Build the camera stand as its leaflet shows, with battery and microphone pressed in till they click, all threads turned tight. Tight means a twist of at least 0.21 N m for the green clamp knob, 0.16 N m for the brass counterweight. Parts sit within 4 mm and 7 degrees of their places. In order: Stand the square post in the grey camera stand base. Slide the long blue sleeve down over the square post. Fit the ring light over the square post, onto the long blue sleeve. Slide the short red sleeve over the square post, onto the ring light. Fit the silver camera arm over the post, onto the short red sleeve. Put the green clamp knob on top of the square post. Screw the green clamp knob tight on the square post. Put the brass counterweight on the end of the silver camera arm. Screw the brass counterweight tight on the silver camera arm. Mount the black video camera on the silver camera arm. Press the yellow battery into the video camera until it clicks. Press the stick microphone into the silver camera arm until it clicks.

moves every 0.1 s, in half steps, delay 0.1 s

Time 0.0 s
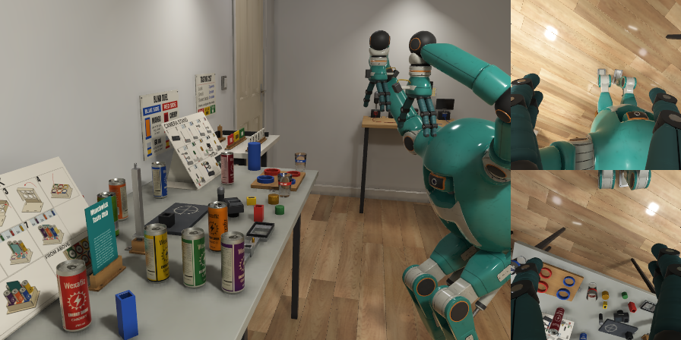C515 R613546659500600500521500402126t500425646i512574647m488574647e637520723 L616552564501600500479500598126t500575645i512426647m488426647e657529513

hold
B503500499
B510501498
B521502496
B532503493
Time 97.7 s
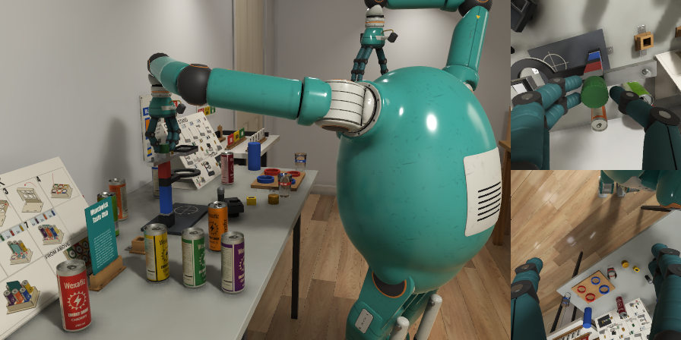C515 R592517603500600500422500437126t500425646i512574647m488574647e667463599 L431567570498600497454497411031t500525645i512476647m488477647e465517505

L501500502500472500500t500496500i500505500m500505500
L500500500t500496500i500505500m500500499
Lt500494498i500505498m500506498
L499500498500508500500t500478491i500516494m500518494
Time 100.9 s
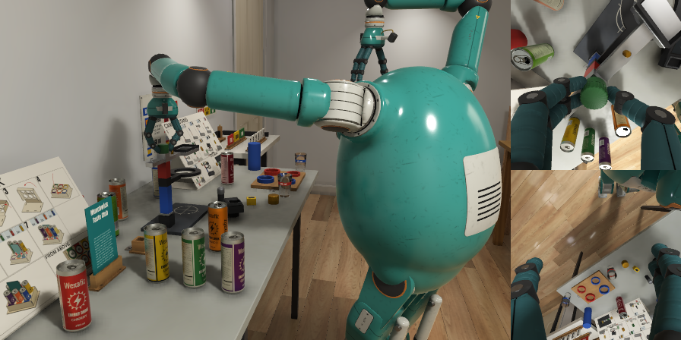C515 R591517603500600500422500437126t500425646i512574647m488574647e667463599 L431568570498600497593503537021t500519644i512481646m488481646e465518506

L503498501501516497500
L503498501499516498500
L501496502500516500500
L500496500500516500500
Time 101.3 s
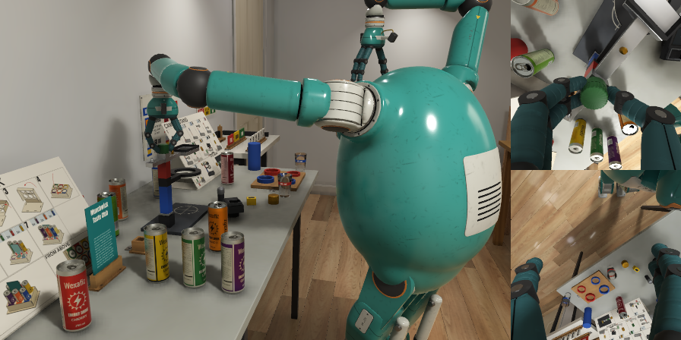C515 R591517603500600500422500437126t500425646i512574647m488574647e667463599 L431568570499600497596502527021t500519644i512481646m488481646e465519506

L500498500500516500500
L503498501499516498500
L503496501499516498500
L500500500500496500500
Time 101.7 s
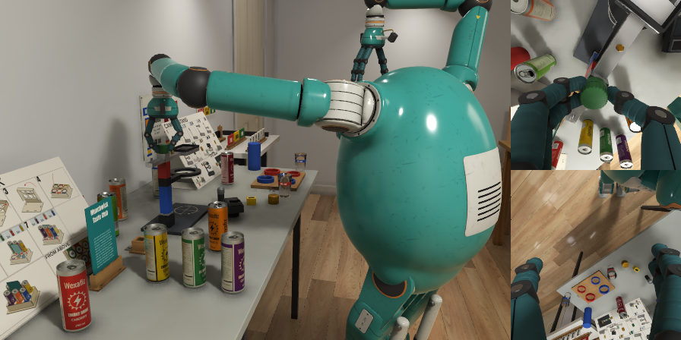C515 R592517603500600500422500437126t500425646i512574647m488574647e667463599 L431568570499600497598502517021t500519644i512481646m488481646e465519506

hold
hold
L500500500500502500500
hold
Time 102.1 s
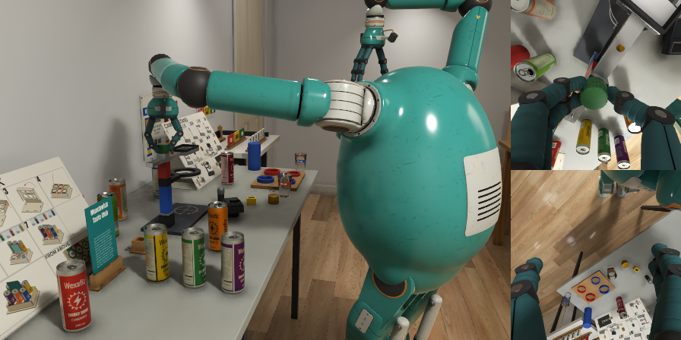C515 R592517603500600500422500437126t500425646i512574647m488574647e667463599 L431568570498600497598503521021t500519644i512481646m488481646e465519506

hold
L500500500500506500500
L500500500500510500500
L500500500499510498500
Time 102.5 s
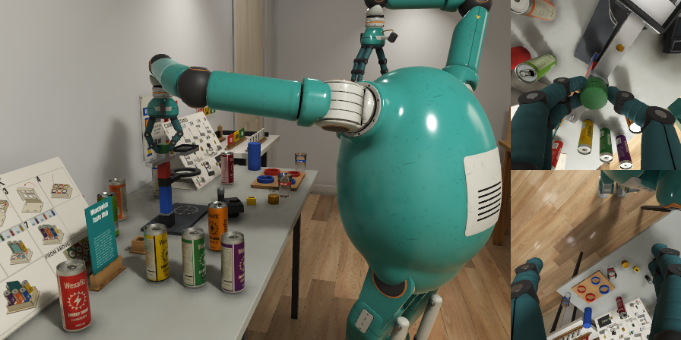C515 R592517603500600500422500437126t500425646i512574647m488574647e667463599 L431568570497600497598503518021t500519644i512481646m488481646e465519506

L500498500499508498500
L500498500502506499500
hold
hold
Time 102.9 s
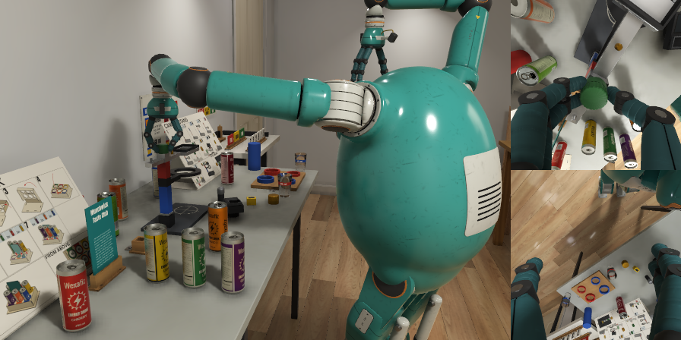C515 R592517603500600500422500437126t500425646i512574647m488574647e667463599 L431568570498600497599503514021t500519644i512481646m488481646e465519506

L501500502
hold
hold
hold
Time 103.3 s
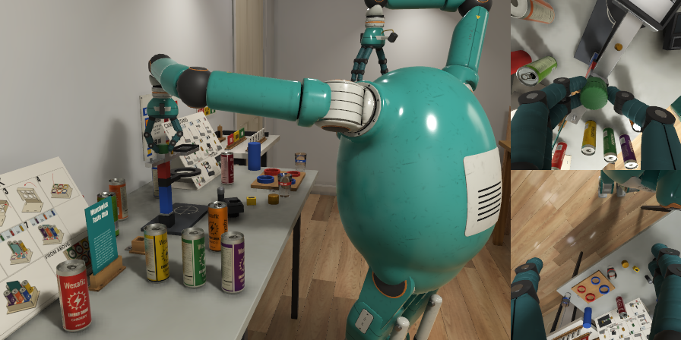C515 R592517603500600500422500437126t500425646i512574647m488574647e667463599 L431568570498600497599503515021t500519644i512481646m488481646e465519506

L501498502
hold
hold
Lt500467482i500529486m500529487
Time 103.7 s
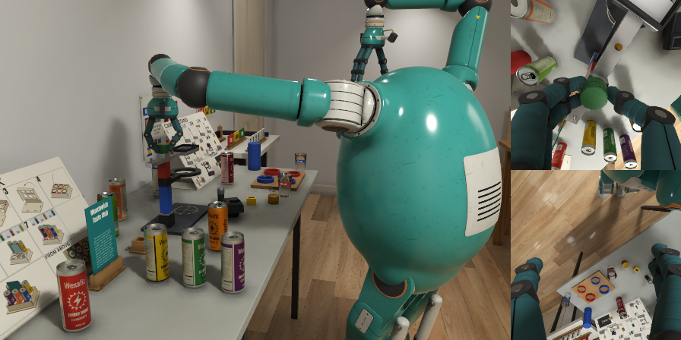C515 R592517603500600500422500437126t500425646i512574647m488574647e667463599 L431568570498600497599503515021t500519644i512481646m488481646e465519506

L501496502t500484493i500514495m500514495
Lt500501500i500500501m500500501
Lt500502500i500498500m500498500
Lt500502500i500497500m500497500
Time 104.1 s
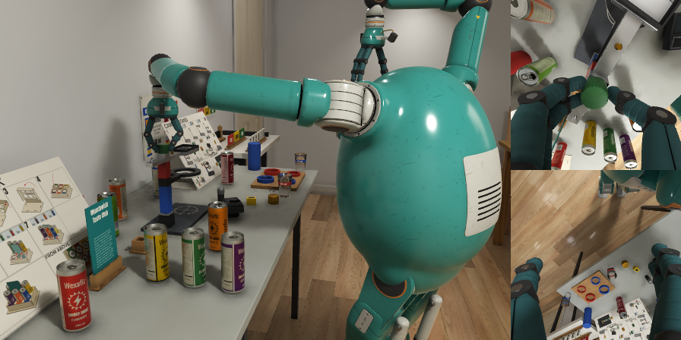C515 R592517603500600500422500437126t500425646i512574647m488574647e667463599 L431567570498600497599502514024t500521645i512480647m488480647e465519506

Lt500502499i500497499m500496499
Lt500508500i500492499m500491499
Lt500509501i500492500m500492500
Lt500506501
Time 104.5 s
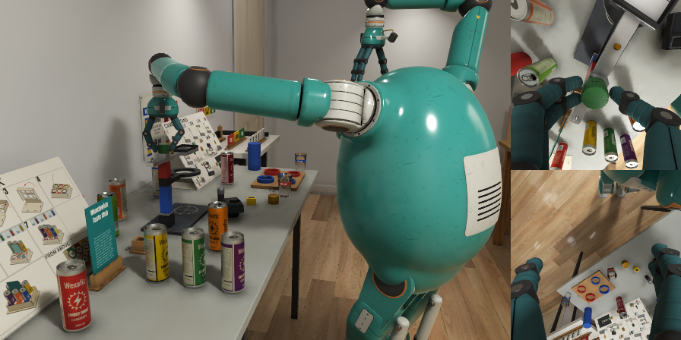C515 R592517603500600500422500437126t500425646i512574647m488574647e667463599 L431567571498600497599502513035t500527644i512475646m488474646e465518506

L498500496
hold
hold
hold
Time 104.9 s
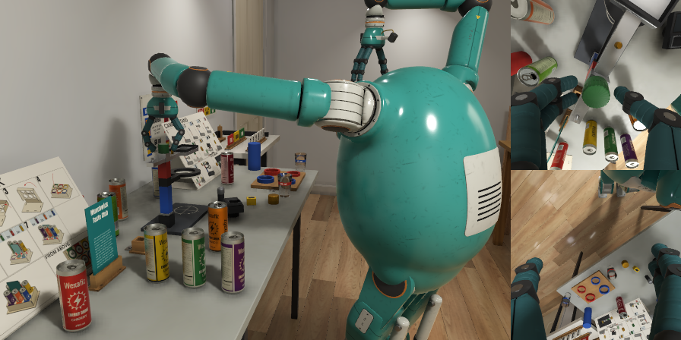C515 R592517603500600500422500437126t500425646i512574647m488574647e667463599 L431567570498600497599502513043t500531645i512470646m488470647e465518506

L500476500
L503450501t500505500i500495500m500496500
L506432504500498500500t500511500i500489500m500489500
L515434509498494501500
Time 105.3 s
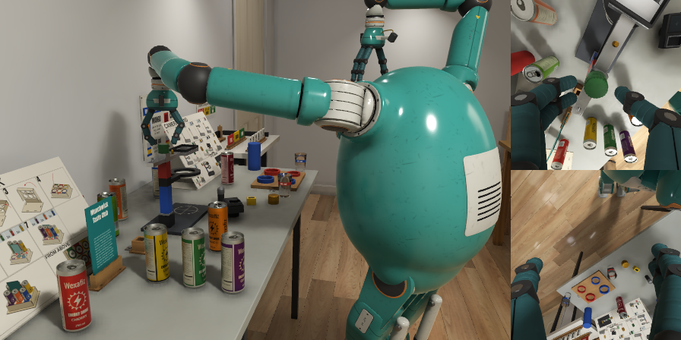C515 R592517603500600500422500437126t500425646i512574647m488574647e667463599 L431560570498600497599502514048t500533645i512468646m488468647e465516506

L541466528500478500500
L572506549500462500500
L590532561499452498500
L595538563502448499500i500499500
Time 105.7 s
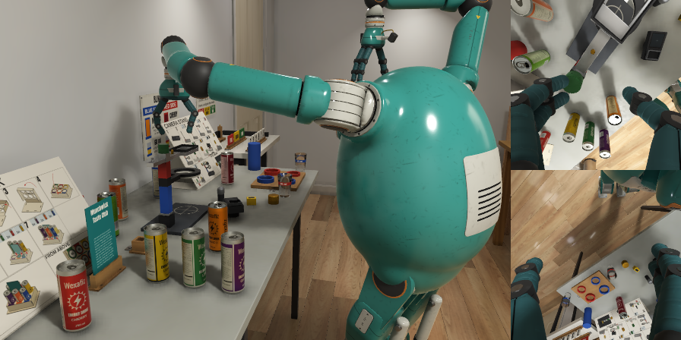C515 R592517603500600500422500437126t500425646i512574647m488574647e667463599 L442556578498600497594503533064t500541645i512460646m488459647e467513510

L596540565502446499500
L596542565502446499500
L596542565502446499500
L596542565502446499500
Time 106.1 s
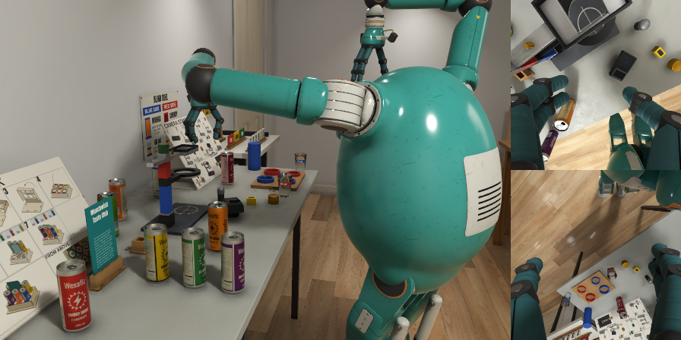C515 R592517603500600500422500437126t500425646i512574647m488574647e667463599 L463564592499600497575502566065t500542645i512459646m488459647e468517519

L595540563502446499500
L595540563502448499500
L596540565502448499500
L596542565502446499500
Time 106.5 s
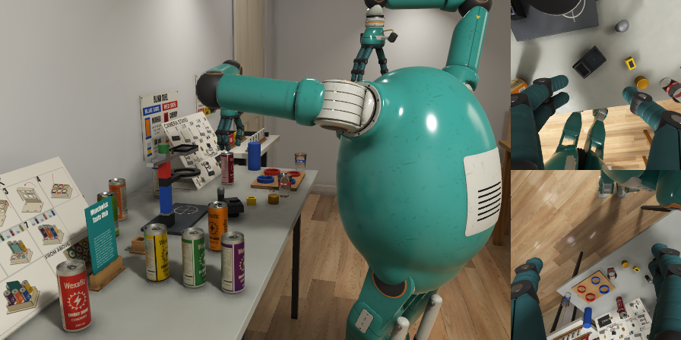C515 R592517603500600500422501437126t500425646i512574647m488574647e667463599 L483573606500600498544502590065t500542645i512459646m488459647e473522531

L596540565503446501500
L593540564503446501500
L593540564503448501500
L592546560502450499500
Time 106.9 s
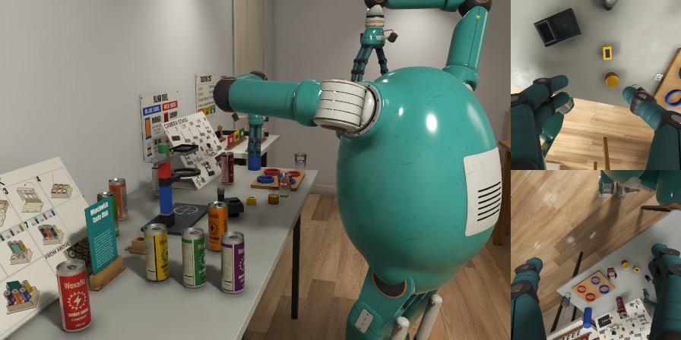C515 R592517603500600501422501437126t500425646i512574647m488574647e667463599 L504582620500600499506501600065t500542645i512459646m488459647e482526546

L572568549502460499500
L547592532502472499500
L522598515
L506590504
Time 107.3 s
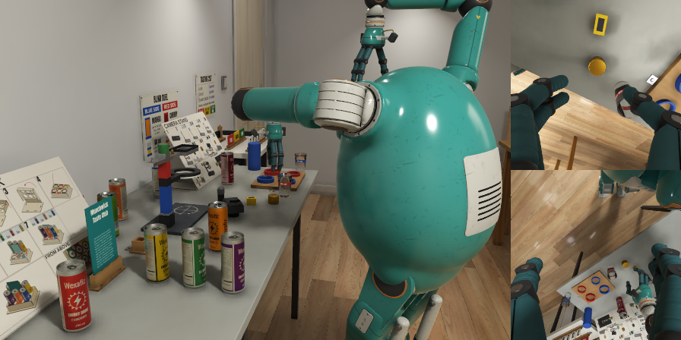C515 R592517603500600500422500437126t500425646i512574647m488574647e667463599 L517598629500600500480500598065t500542645i512459646m488459647e494534558

L498568501
L498548501501500502500
L500524500
hold
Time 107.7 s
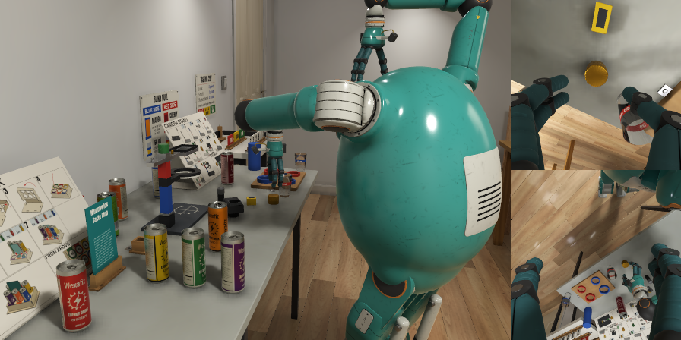C515 R592517603500600500422500437126t500425646i512574647m488574647e667463599 L517611629500600500480500598065t500542645i512459646m488459647e496542558

hold
hold
L498520501499500498500t500495500i500505500m500505500
L497540503
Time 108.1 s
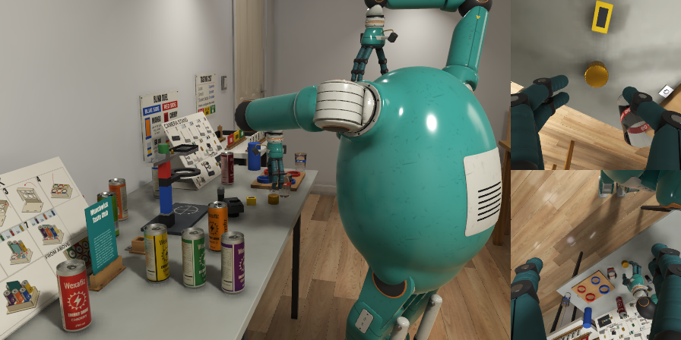C515 R592517603500600500422500437126t500425646i512574647m488574647e667463599 L517612629500600500480500598065t500541645i512459646m488459647e496542558

L497552503t500495500i500505500m500505500
L497550503t500495500i500505500m500505500
L498544501t500495500i500505500m500505500
L500534500t500495500i500505500m500505500
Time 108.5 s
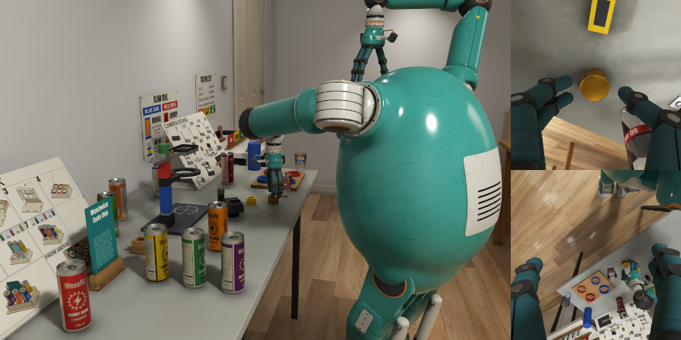C515 R592517603500600500422500437126t500425646i512574647m488574647e667463599 L517623630501600500480500598053t500535645i512465646m488465647e499547559

L500518500t500495500i500505500m500505500
Lt500495500i500505500m500505500
Lt500495500i500505500m500505500
Lt500495500i500505500m500505500
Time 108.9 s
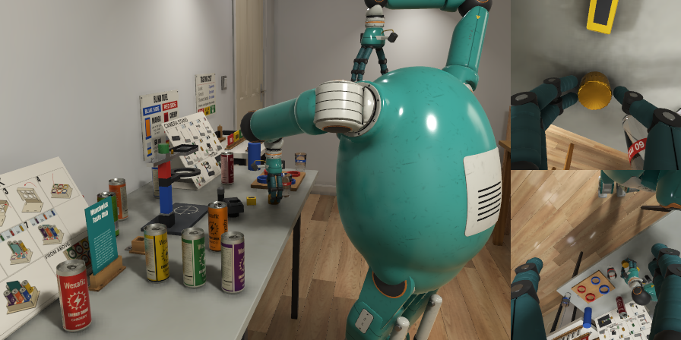C515 R592517603500600500422500437126t500425646i512574647m488574647e667463599 L517626630500600500480500598041t500529645i512471646m488471647e500550559

Lt500495500i500505500m500505500
Lt500495500i500505500m500505500
Lt500501500i500505500m500501500
Lt500492498i500505499m500506499
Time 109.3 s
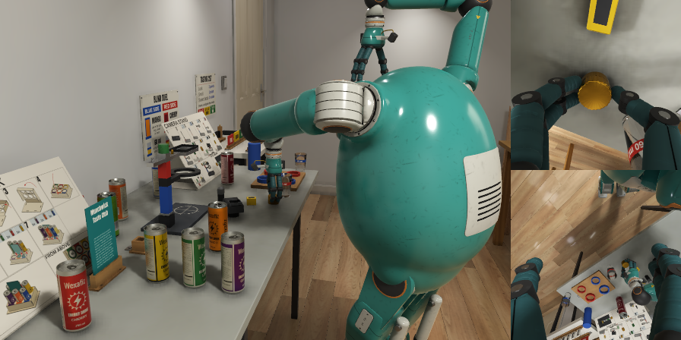C515 R592517603500600500422500437126t500425646i512574647m488574647e667463599 L517626630500600500480500598033t500526646i512476647m488475647e500550559

Lt500476491i500517494m500518494
Lt500464482i500526489m500528489
L501502502501502502500t500465482i500526489
Lt500465482i500528489m500530488
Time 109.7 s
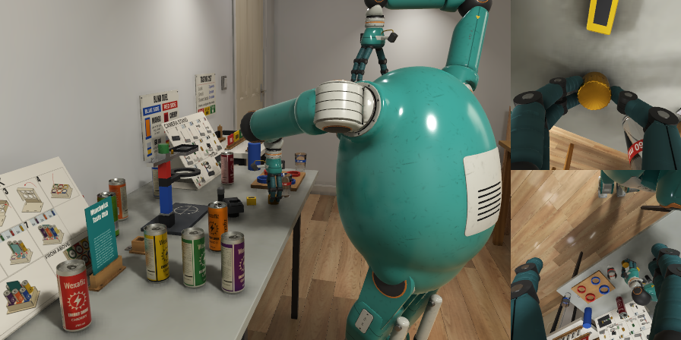C515 R592517603500600500422500437126t500425646i512574647m488574647e667463599 L517626630500600500480500598030t500523645i512477646m488476647e500550559

Lt500465481i500528488m500530487
Lt500463479i500530487m500532486
Lt500461478i500531486m500533485
L499496498
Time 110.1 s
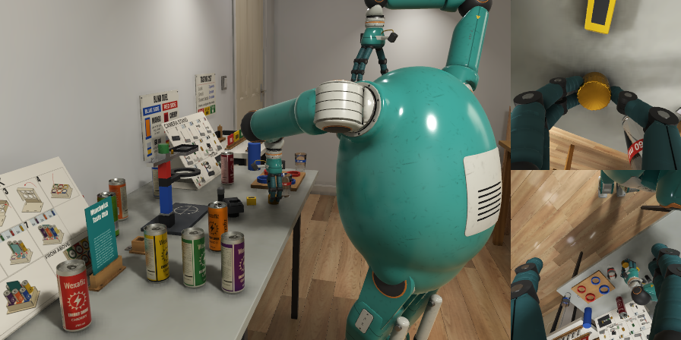C515 R592517603500600500422500437126t500425646i512574647m488574647e667463599 L517626630500600500481500598029t500523645i512477646m488476646e500550559

L501476497500498500500t500462478
L499450492500494500500
L494432470500474500500
L487430440500452500500
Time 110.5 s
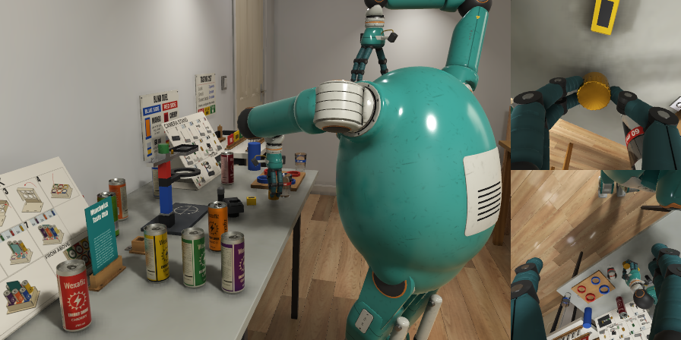C515 R592517603500600500422500437126t500425646i512574647m488574647e667463599 L517619628500600500476500597029t500523645i512477646m488476646e498547558

L483432416499434498500
L478434400499422498500
L472436396499416498500
L466436397499414498500
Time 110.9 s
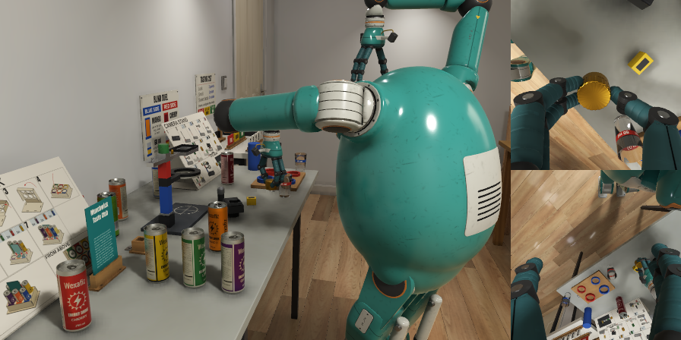C515 R592517603500600500422500437126t500425646i512574647m488574647e667463599 L513605610500600500432499574029t500523644i512477646m488476646e482540545

L458436403497414499500
L447438408497416499500
L436438412499418498500e458456403
L426440416499422498500e465454400
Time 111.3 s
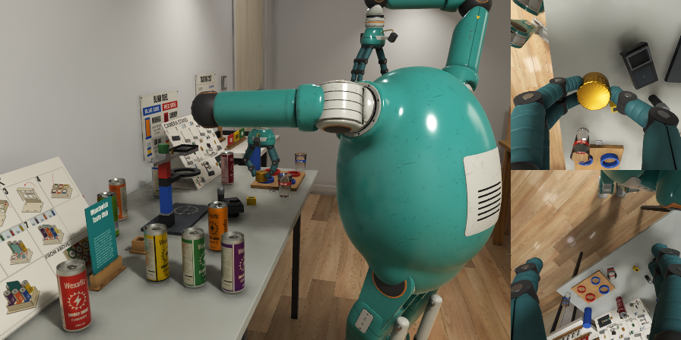C515 R592517603500600500422500437126t500425646i512574647m488574647e667463599 L503592589500600500402500520029t500523644i512477646m488476646e470534526

L419440424499424498500e475456402
L414444428497426499500e484460404
L410444434499428498500e493460409
L407446438500432500500
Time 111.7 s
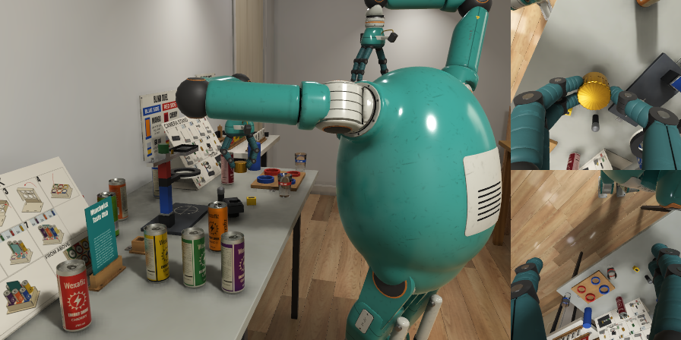C515 R592517603500600500422500437126t500425646i512574647m488574647e667463600 L485580573500600500406500465029t500523644i512477646m488476646e464525504

L402450440498434501500
L398452446498436501500
L394454452500440500500
L393456455500442500500
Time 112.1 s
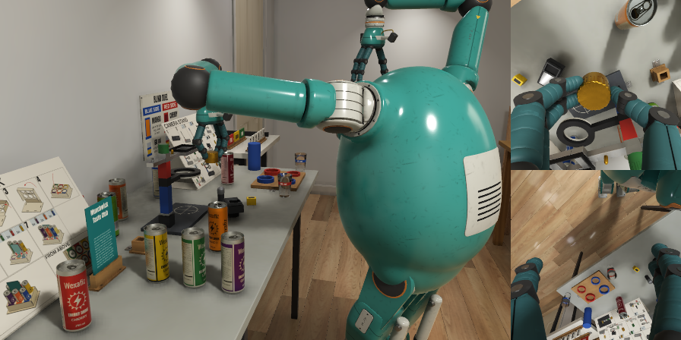C515 R592517603500600500422500437126t500425646i512574647m488574647e667463599 L464569561500600500434500425029t500523644i512477646m488476646e465517488

L392456458500444500500
L391456460500446500500
L391456460499446503500
L394460461499446503500
